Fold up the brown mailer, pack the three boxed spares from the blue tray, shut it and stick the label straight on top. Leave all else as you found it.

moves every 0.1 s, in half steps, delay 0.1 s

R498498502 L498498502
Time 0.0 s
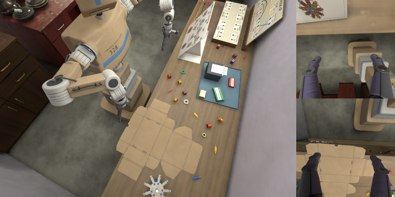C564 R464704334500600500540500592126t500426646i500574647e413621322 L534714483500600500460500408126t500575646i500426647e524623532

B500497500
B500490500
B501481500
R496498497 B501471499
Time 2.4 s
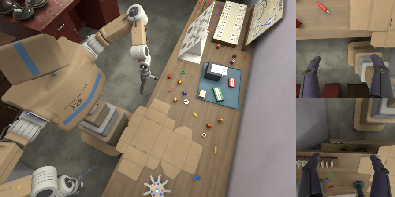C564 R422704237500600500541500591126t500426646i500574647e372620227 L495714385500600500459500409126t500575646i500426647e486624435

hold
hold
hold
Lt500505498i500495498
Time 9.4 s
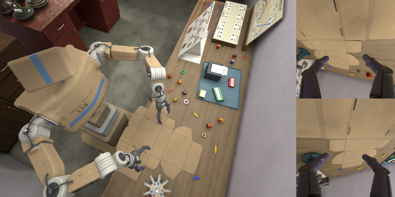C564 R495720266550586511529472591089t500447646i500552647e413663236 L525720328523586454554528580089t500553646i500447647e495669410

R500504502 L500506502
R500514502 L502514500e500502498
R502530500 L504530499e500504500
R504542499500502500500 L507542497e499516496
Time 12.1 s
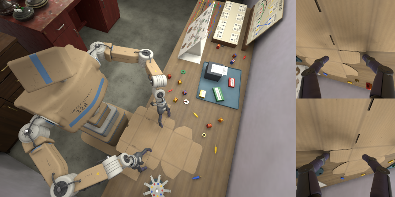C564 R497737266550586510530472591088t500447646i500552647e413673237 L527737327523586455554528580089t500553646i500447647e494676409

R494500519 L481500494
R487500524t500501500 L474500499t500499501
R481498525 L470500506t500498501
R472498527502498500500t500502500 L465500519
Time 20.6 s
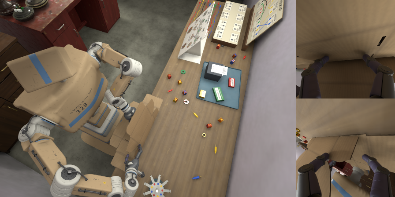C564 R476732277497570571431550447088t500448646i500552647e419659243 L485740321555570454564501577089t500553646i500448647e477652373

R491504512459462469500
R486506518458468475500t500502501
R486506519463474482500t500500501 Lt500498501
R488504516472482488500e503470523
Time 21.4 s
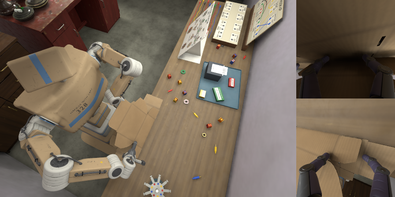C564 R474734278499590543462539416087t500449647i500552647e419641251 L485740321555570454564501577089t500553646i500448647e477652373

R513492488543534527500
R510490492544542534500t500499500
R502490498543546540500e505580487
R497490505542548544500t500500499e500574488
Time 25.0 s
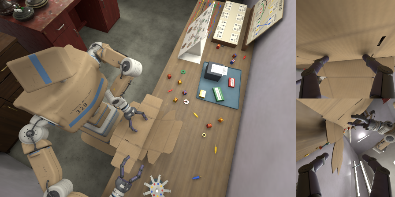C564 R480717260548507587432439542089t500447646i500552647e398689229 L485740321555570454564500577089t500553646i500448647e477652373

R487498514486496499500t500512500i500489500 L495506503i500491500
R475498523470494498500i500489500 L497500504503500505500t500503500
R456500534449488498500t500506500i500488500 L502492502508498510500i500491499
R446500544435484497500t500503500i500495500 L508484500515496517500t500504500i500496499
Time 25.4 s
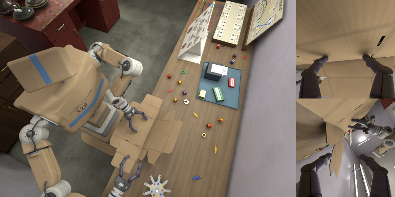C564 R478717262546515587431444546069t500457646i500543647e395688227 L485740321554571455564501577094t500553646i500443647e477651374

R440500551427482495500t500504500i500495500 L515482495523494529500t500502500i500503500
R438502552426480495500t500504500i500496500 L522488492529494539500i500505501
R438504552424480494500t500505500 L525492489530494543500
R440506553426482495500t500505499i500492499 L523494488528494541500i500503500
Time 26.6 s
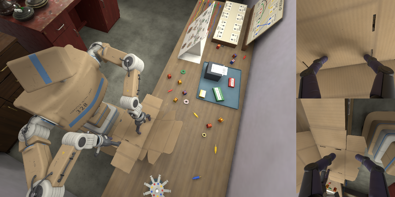C564 R447726294534593515413525542051t500466646i500533647e409651235 L492740318518597487557500582095t500556646i500445646e480650377

R496540595498500498500e579484612
R497544581499500496500 Li500500501
R500548551497500493500
R503548525496500489500
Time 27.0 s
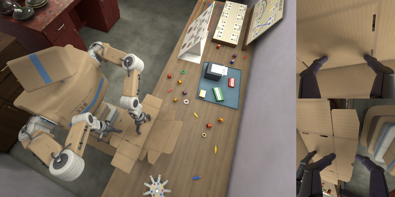C564 R446734313536593512413529541051t500466646i500533647e426646258 L492740318518597487557500582095t500556646i500444646e479650377

R513536505495498485500e519518535
R520518494493498484500e509494526
R522492490e497482505 Li500500502
R520472490
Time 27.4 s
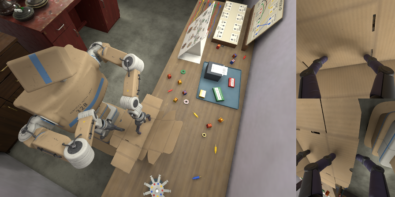C564 R449742315544589508416538539051t500466646i500533647e431650268 L492740318518597487557500582095t500556646i500444646e480650377

R518456492502502502500
R516448491503502507500
R520444490504500509500i500495500
R529448488504500509500i500492500
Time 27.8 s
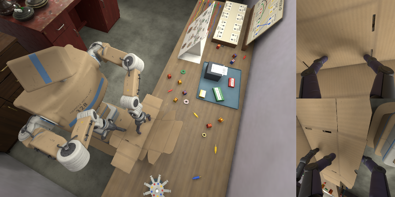C564 R453735313544590508416537540057t500466646i500539647e428644264 L492740318518597486557501582095t500556646i500444647e480650377

R536454485505500507500i500491499
R541460482505500507500i500489499
R547470479504500509500i500488499
R552480478504500509500i500487498 Lt500500501i500501500
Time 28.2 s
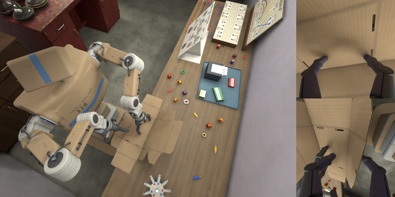C564 R459727310538592511414531540057t500466646i500540647e422641256 L492740318518597486557501582095t500556646i500444647e480650377

R552490476505500507500i500487498
R552498476503500505500i500488498
R550508478502500502500e504512499
R545514481i500489498
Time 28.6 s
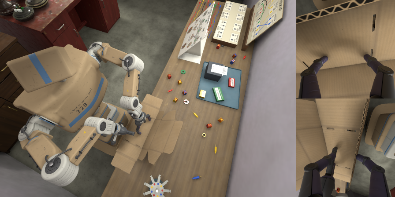C564 R469725305533594513412525541052t500466646i500535647e421643253 L492740318518597487557501582095t500556646i500445647e480650377

R534512485500500500500
R522510490 Li500500501
Ri500492499
hold
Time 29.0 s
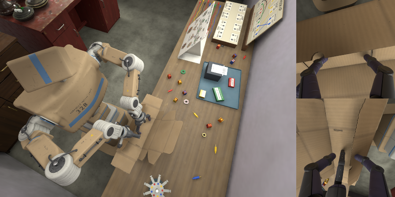C564 R476728302532594514412524541049t500466646i500531646e422645253 L492740318518597487557500582095t500556646i500445646e479650377

Ri500493500
Ri500494500
hold
Ri500495500
R500500502t500493500i500503500 Lt500499500
R491496504t500481500i500518501
R480490510t500470500i500535500
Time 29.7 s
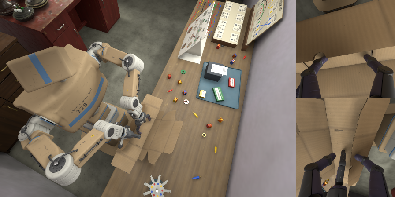C564 R476728302532594514412524541051t500465646i500532646e422645253 L492740318518597487557501582095t500556646i500445647e480650377

R466484517500500498500t500465498i500550494
R457478522498500498500t500467492i500556479
R452472525499500496500t500465481i500546473
R450466524t500476484i500522485
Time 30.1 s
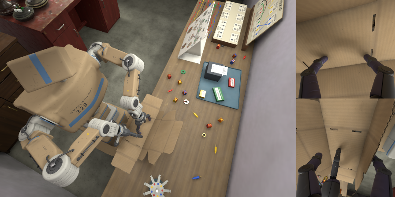C564 R471725305533593514412525541126t500425644i500583642e421642252 L492740318518597487557501582095t500556646i500444647e480650377

R449454520502500500500i500505496
R458450504507498506500t500494494i500497502
R473460472518496510500t500497496i500497502
R488480438532496513500t500498498
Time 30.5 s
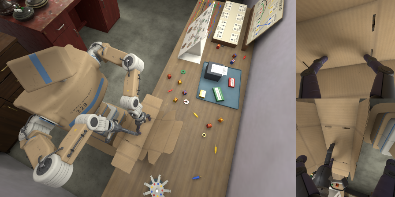C564 R461716308534593515412525541126t500401628i500604628e417637251 L492740318518597487557501582095t500556646i500444647e480650377

R499504408542496513500e409566387 Lt500501500
R503520396545496509500e406576403
R500532394538496506500e415568427
R495542405526498503500
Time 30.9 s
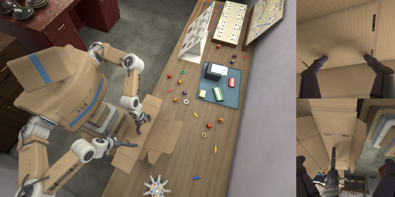C564 R460716292525588541410506543126t500399626i500602629e400648230 L492740318518597487557501582095t500556646i500445647e480650377

R492552419514498501500 Lt500499500i500499500
R493562435506500499500 Lt500499501
R507568458
R519572479
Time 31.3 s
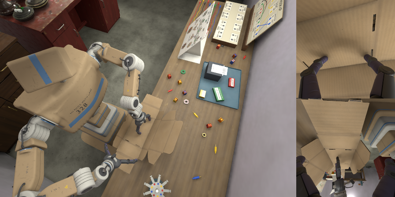C564 R459727275524582552409500542126t500399626i500602629e389658223 L492740318518597487557501582095t500557646i500445646e480650377

R527566499
R526552514500500498500
R525534526503500496500
R520516533505502497500
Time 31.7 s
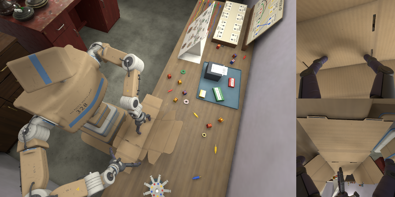C564 R463741273524582553409499542126t500399626i500602629e395665224 L492740318518597487557500582095t500556646i500444646e480650377

R513504527
R507498518502500498500 Li500499501
R504496511
Lt500499500
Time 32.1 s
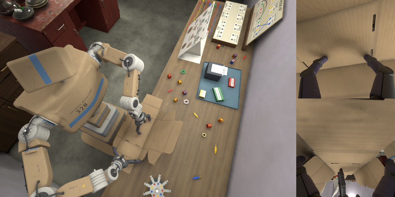C564 R466743277525580555409500542126t500399626i500602629e398667226 L492740318518597487557500582095t500556646i500445646e480650377

hold
Li500499501
Ri500490506
R501492506500502498500i500487509 Lt500498501
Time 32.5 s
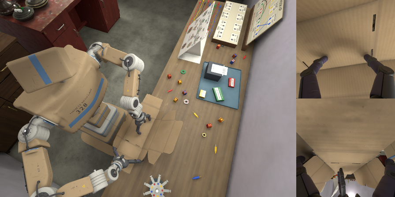C564 R466743277525580555409500542126t500399626i500602628e398668226 L492740318518597487557501582095t500556646i500445646e480650377

R501488504i500487508
R502482502500500498500t500501501i500500501 Li500499501
R500480502502500498500t500503503i500498501
R500480502502500498500t500504504i500497502
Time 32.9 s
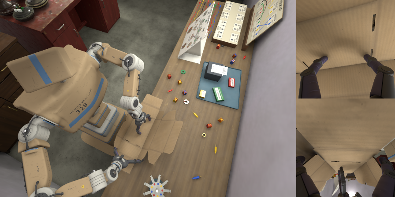C564 R466742277526579556409500542126t500399626i500592636e397667225 L492740318518597487557501582095t500556646i500444646e480650377

R498482502502500498500t500504503
R498482502502500498500t500505503i500494503
R500484502502500498500t500508505i500491504
R502486502502498498500
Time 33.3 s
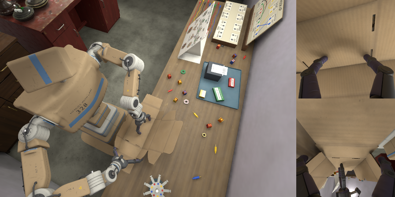C564 R466738277527577558409500542126t500404630i500589637e395667224 L492740318518597487557501582095t500556646i500444647e480650377

R501486504504498499500t500504503
R501486506504500499500i500498501 Lt500499500
R502488511504500499500
R504490511i500499501
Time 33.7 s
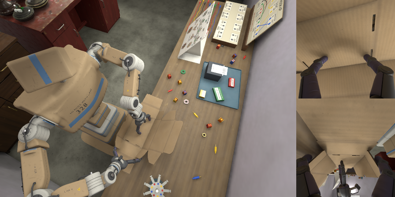C564 R466736277528575560409500542126t500410635i500583640e394667224 L492740318518597487557501582095t500556646i500444647e480650377

R504490511503498496500t500501501i500498501
R505490513503498496500
R505490513502500498500t500502502i500497502 Lt500499501
R505492513
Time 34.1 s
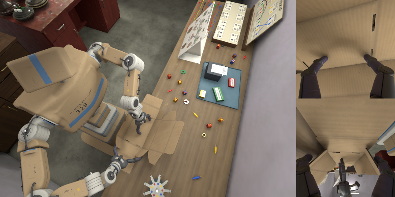C564 R467735279529573562409500542126t500410635i500582640e394667224 L492740318518597487557501582095t500556646i500444647e480650378

R505494513
R505494515t500503502i500497502
R505494513t500503502i500496502
R504496511t500503502
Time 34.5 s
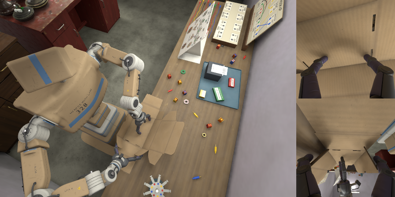C564 R468733281529573562409500543126t500412637i500580642e395667224 L492740318518597487557501582095t500556646i500445647e480650377

Rt500503502i500496502
R501498506
hold
Rt500510506i500489506
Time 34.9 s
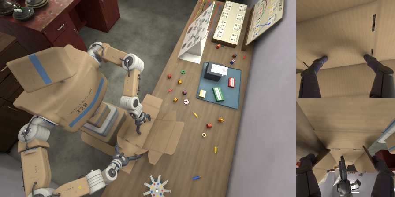C564 R469733282529573562409500542126t500415639i500578643e396667225 L492740318518597487557501582095t500556646i500445647e480650377

hold
Rt500509505i500489505
Li500499500
Rt500503502i500493503
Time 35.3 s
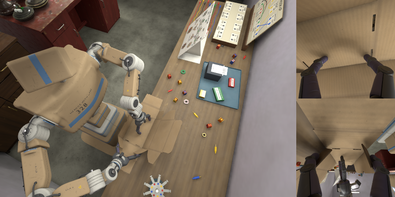C564 R469733282529573562409500542126t500423644i500572647e396667225 L492740318518597487557501582095t500556646i500445647e480650377

Rt500503502i500493503
Rt500504502i500492502
Rt500505502i500491501
hold
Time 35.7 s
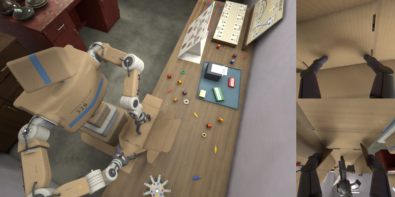C564 R469733282529573562409500542126t500426646i500569648e396667225 L492740318518597487557500582095t500556646i500444646e480650377

Rt500504502
Rt500504502i500494501 Li500499501
Lt500498500
Ri500494501
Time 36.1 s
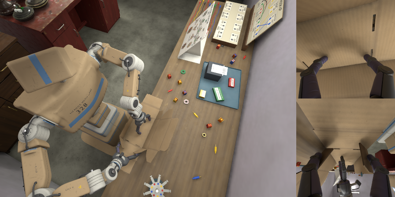C564 R469733282529573562409500542120t500428647i500565648e396667225 L492740318518597487557500582095t500556646i500444646e480650377

hold
Ri500494501 Lt500499500
hold
Rt500504501i500492501
